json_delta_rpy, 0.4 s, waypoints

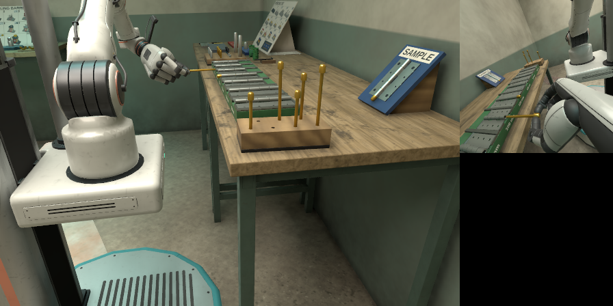R 285 523 860, 84 -6 -53, -7 -100 0, 0, tips 24 52 154, 26 79 156, 9 64 90, -14 60 80, -31 59 72. Base. Camera 244 -710 1118, 13 89 -43, 99 -16 -2

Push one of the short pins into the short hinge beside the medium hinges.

{"arm": {"position": {"x": 11.1, "y": -2.8, "z": -6.4}, "rotation": {"roll": 0.3, "pitch": -0.6, "yaw": 0.0}, "thumb": {"thumb_x": 2.2, "thumb_y": 12.2, "thumb_z": -5.3}, "index": {"index_x": 2.1, "index_y": -11.8, "index_z": -5.8}, "middle": {"middle_x": 0.0, "middle_y": 0.1, "middle_z": 0.1}, "ring": {"ring_x": -0.2, "ring_y": 0.3, "ring_z": -0.1}, "little": {"little_x": 0.8, "little_y": -0.7, "little_z": 0.7}}, "base": {"forward": -0.1, "left": 0.1, "turn_left": 0.0}}
